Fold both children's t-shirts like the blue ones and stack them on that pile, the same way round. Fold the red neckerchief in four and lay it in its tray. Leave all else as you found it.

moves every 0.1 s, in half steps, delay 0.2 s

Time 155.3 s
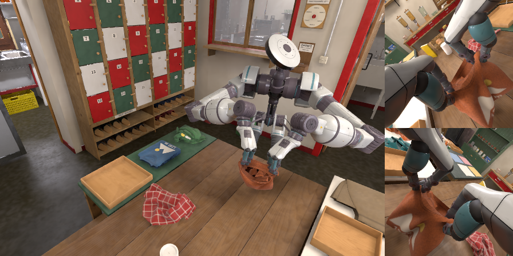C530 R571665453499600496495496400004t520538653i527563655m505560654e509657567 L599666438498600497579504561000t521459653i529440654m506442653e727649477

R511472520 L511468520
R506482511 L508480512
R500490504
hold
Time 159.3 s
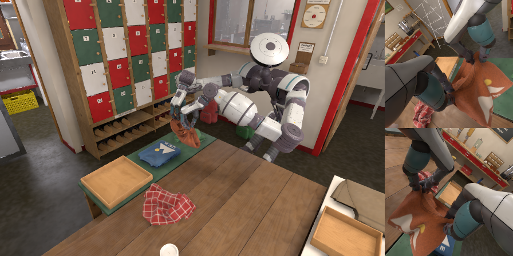C530 R483657545497600498445497417003t519538653i527562655m505561654e498653672 L499657518497600499599503511000t522459653i529439654m506443653e621644469

R450500531500484500500 L466502540500486500500e451492527
R451500529500484500500 L466500540497486501500e454486526
R452500530500486500500 L466498540497484501500
R452500531500486500500 L467500540500484500500
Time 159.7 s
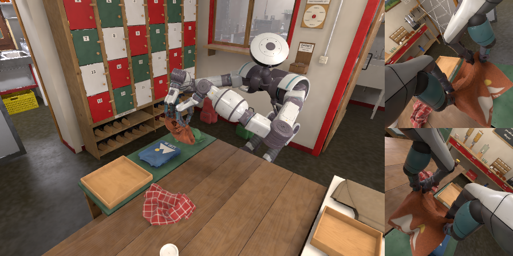C530 R472657552497600498456497410003t519538653i527563655m505561654e498654678 L491657528498600499597503524000t522459653i529439654m506442653e610643475

R452498530500484500500 L467500540500484500500
R452500530500484500500e501492518 L466500540500486500500
R458500528500486500500 L469500537497488501500
R464498524500490500500 L474498530497488501500
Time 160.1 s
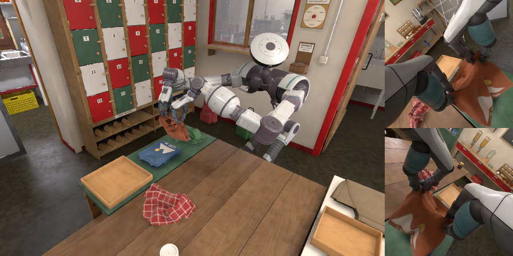C530 R462657558498600497466497406003t520538653i527563655m505560654e499653682 L483657536498600498594503535000t521459653i529439654m506442653e600641481

R474500515500492500500 L482498521500492500500
R483500508 L491500511500496500500
R492500503500498500500 L496500505
hold
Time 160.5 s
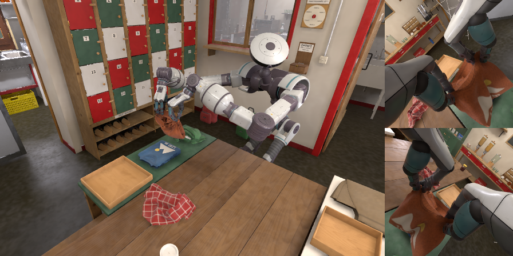C530 R455657562498600497473497404003t520538653i527563655m505560654e499652684 L478657542498600498591503541000t521459653i529439654m506442653e592640488

hold
hold
L501502498500498500500
hold
L502500501500500500500
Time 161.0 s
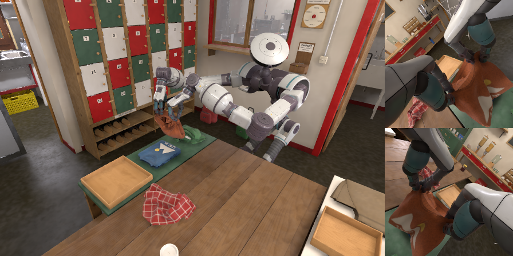C530 R454657562498600497474497404003t520538653i527563655m505560654e499652684 L478657542498600497591503542000t521459653i529439654m506442653e591640489

hold
hold
hold
hold
